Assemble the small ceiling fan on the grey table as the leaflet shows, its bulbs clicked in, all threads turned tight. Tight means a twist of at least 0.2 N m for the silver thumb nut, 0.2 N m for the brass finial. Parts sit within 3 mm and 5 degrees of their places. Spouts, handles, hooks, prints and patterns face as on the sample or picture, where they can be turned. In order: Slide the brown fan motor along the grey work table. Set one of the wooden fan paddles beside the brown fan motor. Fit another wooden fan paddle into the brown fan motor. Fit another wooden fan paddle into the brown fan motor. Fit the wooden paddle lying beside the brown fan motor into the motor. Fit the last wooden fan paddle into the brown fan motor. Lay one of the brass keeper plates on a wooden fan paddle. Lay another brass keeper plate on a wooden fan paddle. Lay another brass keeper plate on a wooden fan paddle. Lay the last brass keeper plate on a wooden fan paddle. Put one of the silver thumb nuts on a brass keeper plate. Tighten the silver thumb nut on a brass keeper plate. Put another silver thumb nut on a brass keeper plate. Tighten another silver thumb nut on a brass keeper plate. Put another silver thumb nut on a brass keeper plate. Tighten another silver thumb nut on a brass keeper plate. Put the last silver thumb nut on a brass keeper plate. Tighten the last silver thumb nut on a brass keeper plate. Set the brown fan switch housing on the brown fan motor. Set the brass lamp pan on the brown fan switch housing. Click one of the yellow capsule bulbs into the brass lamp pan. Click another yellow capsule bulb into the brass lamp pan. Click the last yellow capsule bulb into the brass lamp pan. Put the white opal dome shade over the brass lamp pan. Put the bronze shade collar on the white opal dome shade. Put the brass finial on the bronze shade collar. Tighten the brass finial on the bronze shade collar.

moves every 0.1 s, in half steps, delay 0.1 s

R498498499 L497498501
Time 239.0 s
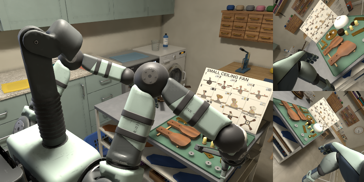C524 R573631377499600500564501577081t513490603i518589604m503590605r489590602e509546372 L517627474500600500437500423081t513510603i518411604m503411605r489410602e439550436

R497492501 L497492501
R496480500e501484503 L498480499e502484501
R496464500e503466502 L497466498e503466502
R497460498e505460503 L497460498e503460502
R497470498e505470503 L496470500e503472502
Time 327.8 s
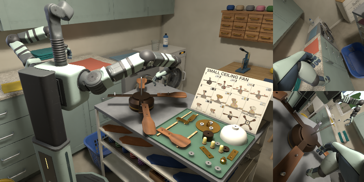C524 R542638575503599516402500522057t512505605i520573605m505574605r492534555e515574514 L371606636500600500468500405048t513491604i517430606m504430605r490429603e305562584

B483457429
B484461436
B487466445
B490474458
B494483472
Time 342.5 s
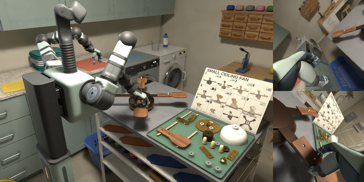C524 R505650524502600494600498499039t514511604i520562605m505562605r491536547e489546497 L427606614500600500442500419048t513491604i517430606m504430605r490429603e349562583

R501508498
R501510498
R500510496t501518497i499491498m500492497
Rt500506499i500497499m500497499
Rt500499500i500501500m500501500
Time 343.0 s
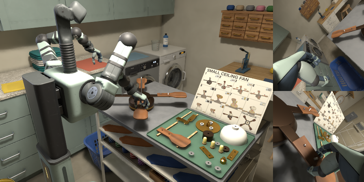C524 R505652524502600494600498499039t514510605i520562605m505562605r491536547e489548498 L427606614500600500442500419048t513491604i517430606m504430605r490429603e349562583

hold
Ri500501500m500501500
Rt501500500i500501500m500501500
Rt500498500i500503500m500503500
Rt500495500i500508500m500508500r500499502
Rt499493500i500510500m500510500r500499504
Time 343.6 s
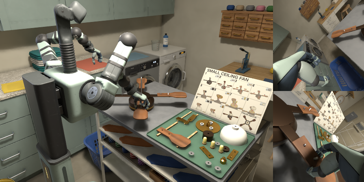C524 R505652524502600494600498499044t514507604i520564605m505564605r491536547e489548498 L427606614500600500442500419048t513491604i517430606m504430605r490429603e349562583

Rt499497500r501499504
Rt499500500r501499505
Rt499502500i500501500r500499504
R499498497t499502500r500499504
R499484497r500500502
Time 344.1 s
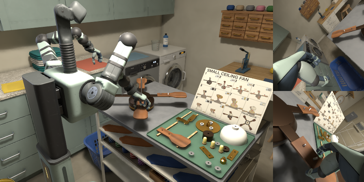C524 R506652524502600494600498499058t513503605i520574605m505574605r492534553e489548498 L427606614500600500442500419048t513491604i517430606m504430605r490429603e349562583

R499468497t500501500
R499454497
R499446497
R499450497
R499462497
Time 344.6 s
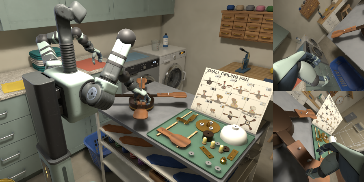C524 R506643524502600494600498499057t513505605i520574605m505574605r492534555e487542492 L427606614500600500442500419048t513491604i517430606m504430605r490429603e349562583

R499478497
R501492498
hold
hold
B499500500
